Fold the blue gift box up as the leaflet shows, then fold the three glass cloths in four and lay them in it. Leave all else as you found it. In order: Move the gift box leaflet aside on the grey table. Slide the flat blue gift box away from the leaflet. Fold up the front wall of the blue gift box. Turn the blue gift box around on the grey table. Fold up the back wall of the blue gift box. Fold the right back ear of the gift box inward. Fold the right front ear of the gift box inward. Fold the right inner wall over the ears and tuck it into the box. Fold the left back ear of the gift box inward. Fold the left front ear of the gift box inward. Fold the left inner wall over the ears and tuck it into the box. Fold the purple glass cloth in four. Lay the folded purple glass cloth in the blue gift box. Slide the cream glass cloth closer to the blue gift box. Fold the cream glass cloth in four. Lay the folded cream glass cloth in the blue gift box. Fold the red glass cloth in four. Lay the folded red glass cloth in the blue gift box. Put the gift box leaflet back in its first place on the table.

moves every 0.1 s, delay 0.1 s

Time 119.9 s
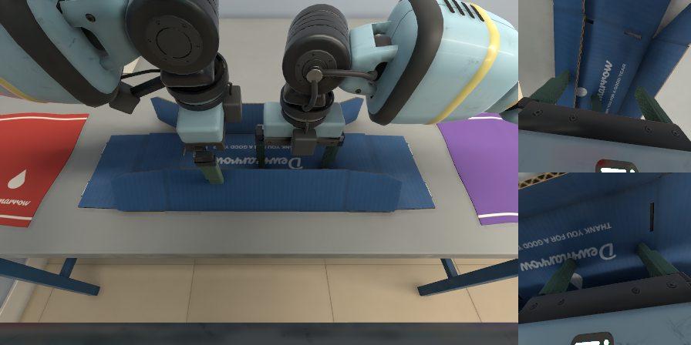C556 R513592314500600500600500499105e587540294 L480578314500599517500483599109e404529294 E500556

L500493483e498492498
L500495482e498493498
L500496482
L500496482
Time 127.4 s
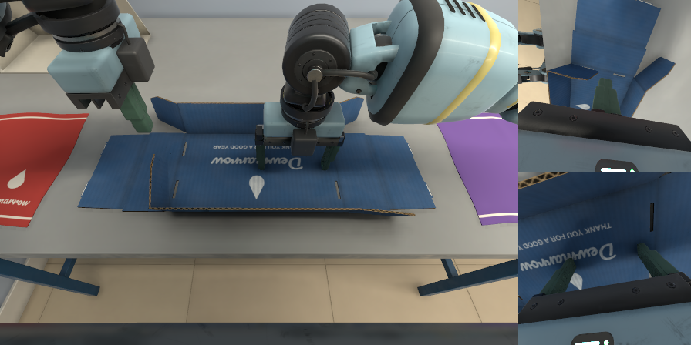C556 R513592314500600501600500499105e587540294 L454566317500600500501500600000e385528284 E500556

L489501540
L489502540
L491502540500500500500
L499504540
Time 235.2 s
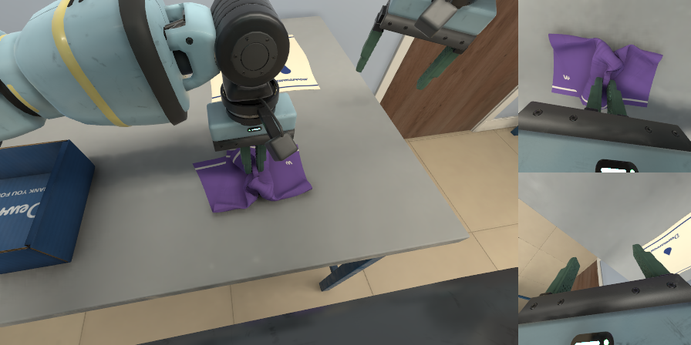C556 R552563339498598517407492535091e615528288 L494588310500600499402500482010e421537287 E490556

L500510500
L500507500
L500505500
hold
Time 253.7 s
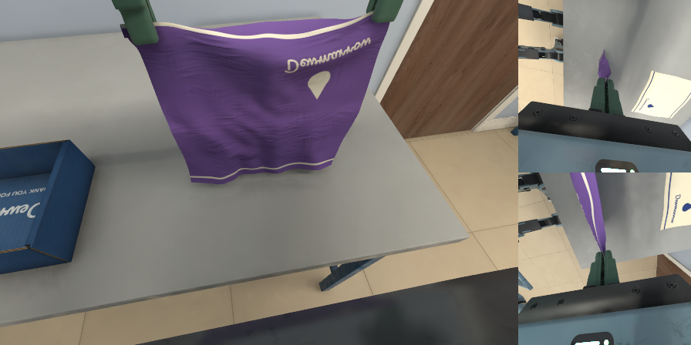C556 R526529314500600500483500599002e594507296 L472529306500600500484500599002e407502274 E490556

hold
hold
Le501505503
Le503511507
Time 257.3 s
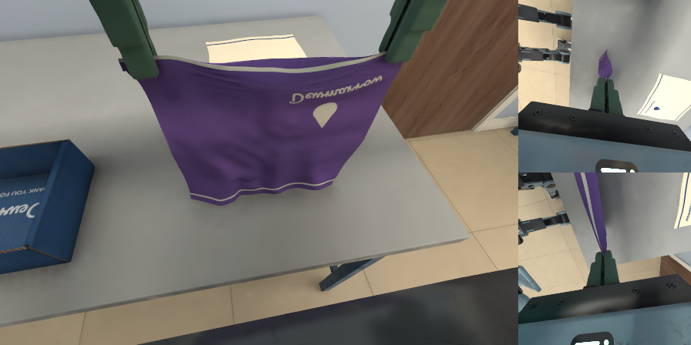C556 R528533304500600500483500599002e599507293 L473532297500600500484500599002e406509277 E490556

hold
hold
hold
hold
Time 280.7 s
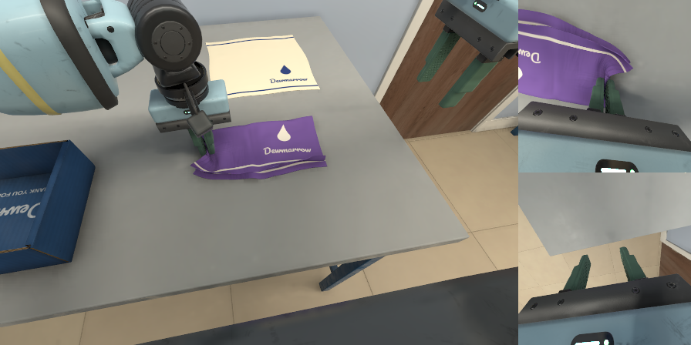C556 R564560326500600500484500599051e623528281 L472590323503600500401503484003e404533282 E490556

L504490501500500501500
L505490501500500502500
L505490501
L505491501499500502500
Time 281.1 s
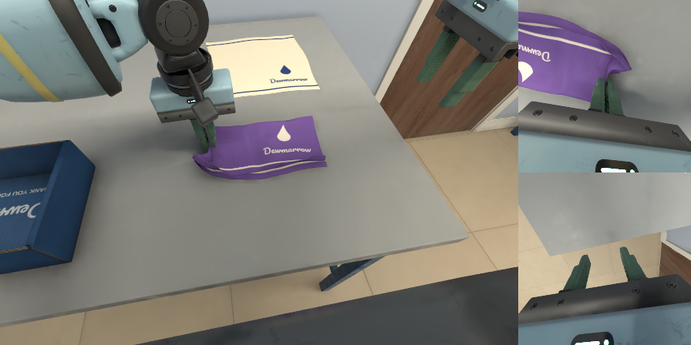C556 R564560326500600500484500599051e623528281 L474585323501600500401501484003e407530283 E490556

L504493500
L503495500500500501500
hold
hold
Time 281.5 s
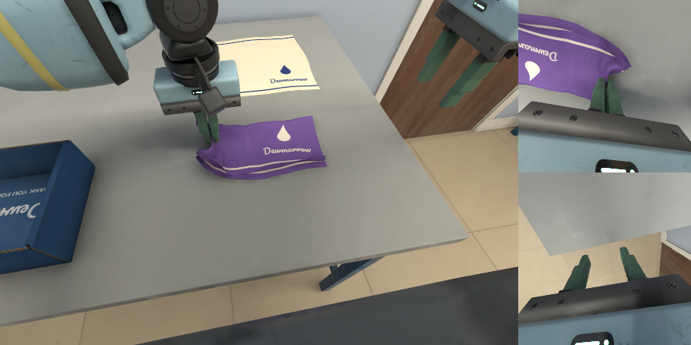C556 R564560326500600500484500599051e623528281 L475583323499600499401499484003e409529284 E490556

hold
L499500500
B500499500
L498500500 B500498500
L497500499 B500496500
L495500499 B500495500
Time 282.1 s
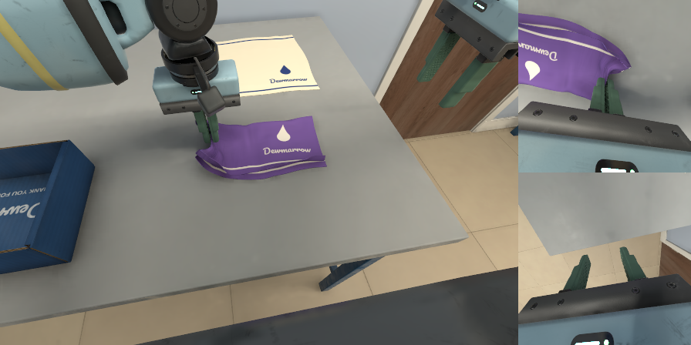C556 R564560326500600500484500599051e623528281 L475583324499600499401499484003e409528284 E490556

L494500499 B500494500
L493500499 B500493500
L492500499 B500492500
L491500499 B500491500
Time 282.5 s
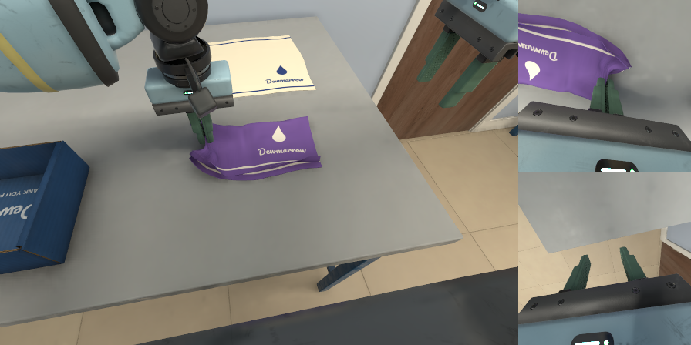C556 R564560326500600500484500599051e623528281 L472583323499600499401499484003e407529283 E490556

L490500498e490497495 B500489500
L489500498 B500488500
L488500498 B500488500
L487501498 B500488500
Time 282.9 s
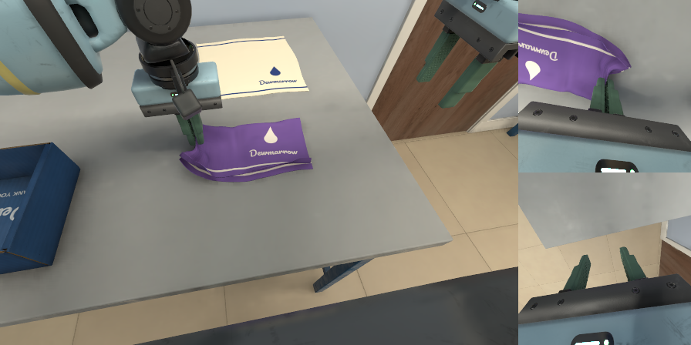C556 R564561326500600500484500599051e623528281 L468583322499600499401499484003e403528281 E490556

L486500498 B500487500
L486500498 B500485500
L486500497 B500485500
L485500497 B500484500
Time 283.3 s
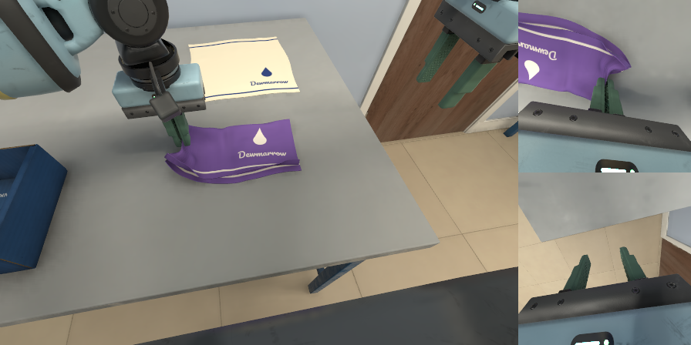C556 R564561326500600500484500599051e623528281 L462583321500600499401499484003e398529279 E490556

L484500498 B500484500
L485500498 B500484500
L484500497 B500484500
L483500497e487498491 B500483500
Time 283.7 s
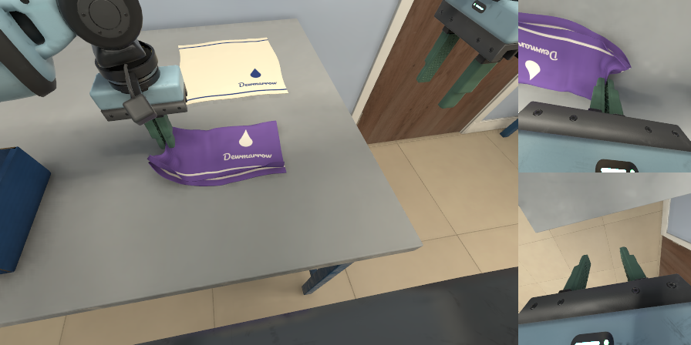C556 R564561326500600500484500599051e623528281 L455583320499600499401499484003e393529276 E490556

L484500497e488496491 B500483500
L484500497 B500483500
L484499498 B500484500
L483500498 B500484500
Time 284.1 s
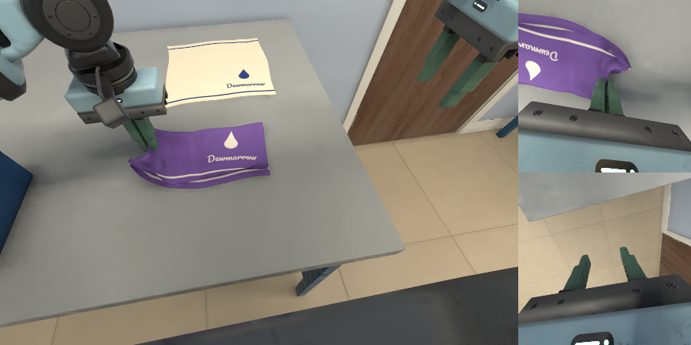C556 R564560326500600500484500599051e623528281 L448583319499600499401499484003e387528272 E490556

L484500497 B500484500
L485500497 B500484500
L485500498 B500485499
L486500498 B500485499
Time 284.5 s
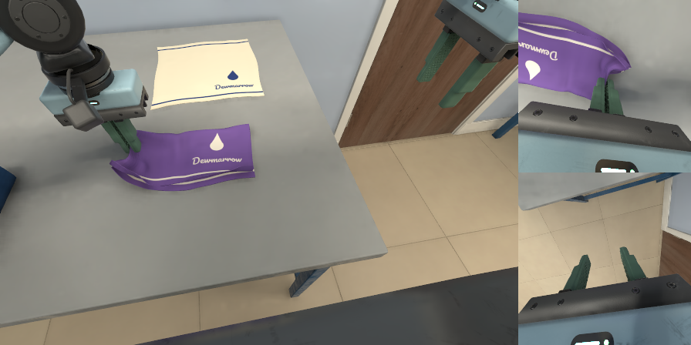C556 R564561326500600500484500599051e623528281 L441583318500600499401499484003e382529268 E490556

L486500497 B500486500
L487500497 B500486501
L487500498 B500487500
L489500498 B500488500
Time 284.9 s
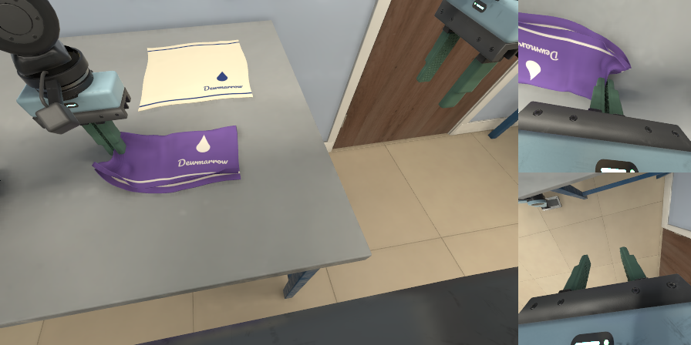C556 R564561326500600500484500599051e623528281 L435583317500600499401499484003e378530265 E490556

L490500498 B500489500
L490501499 B500490500
L491501499 B500491500
L492500499 B500492500
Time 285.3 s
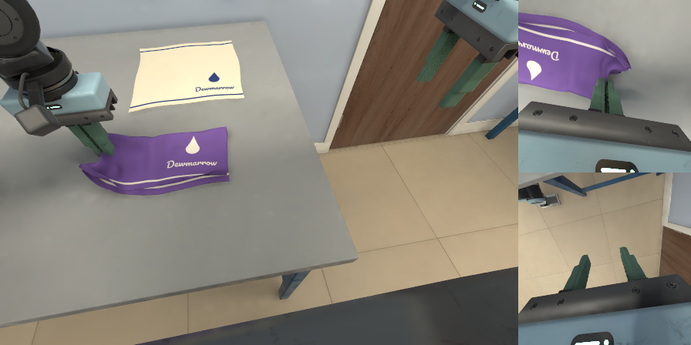C556 R564561326500600500484500599051e623528281 L430583316500600499401499484003e376530262 E490556

L493500499 B500494500
L494500499e497496496 B500495500
L495500499 B500495500
L497499499501500500500
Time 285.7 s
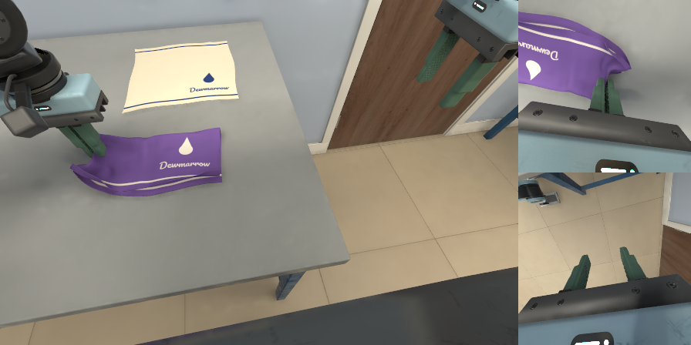C556 R564560326500600500484500599051e623528281 L427583316500600499401499484003e374530260 E490556

B500498500
hold
hold
hold
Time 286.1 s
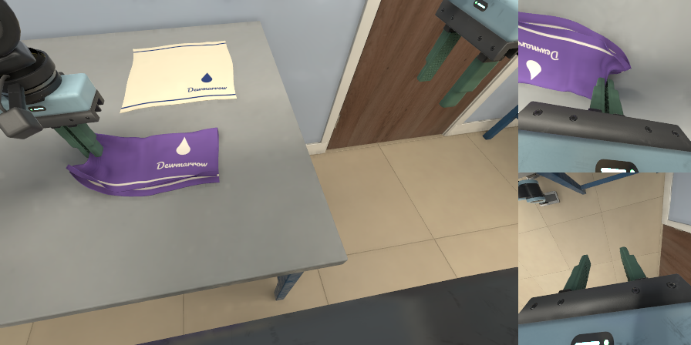C556 R564560326500600500484500599051e623528281 L426582315500600500401500484003e373529259 E490556

L503497500500500503500
L506494501499500505500
L510491502498500508500
L512489502498500510500
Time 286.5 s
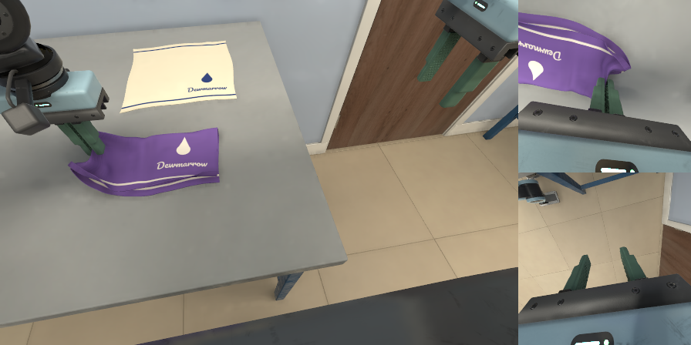C556 R564560326500600500484500599051e623528281 L428581316494600499402494484003e375528261 E490556

L513488503499500511500
L513488503498500511500
L513489502498500511500
L514491502498500511500e525482514
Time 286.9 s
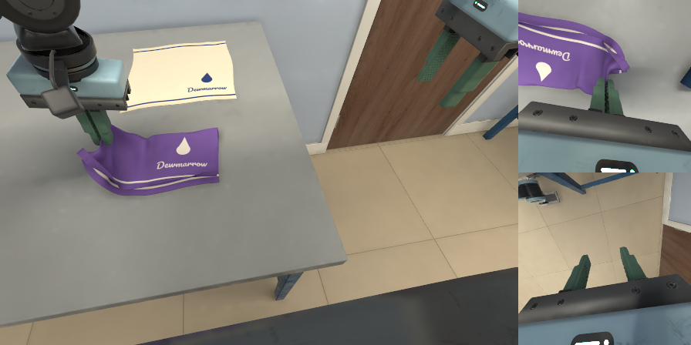C556 R564560326500600500484500599051e623528281 L433575317478597496404478484003e385523269 E490556

L515493502498500511500e529476513
L516494503498500511500e532478513
L516496503498500511500e533481512
L516497502498500510500e533486512
